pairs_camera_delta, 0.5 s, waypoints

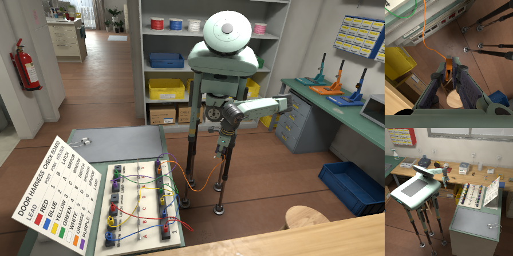R 133 123 1078, -15 73 66, 34 -59 73, 13. Base. Camera 861, 7 -84 -54

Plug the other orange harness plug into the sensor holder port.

position x=-170 y=-12 z=+33 rotation rx=-17.4 ry=+29.8 rz=+2.8 grip=-13 | base forward=+0 left=+0 turn_left=+0.0
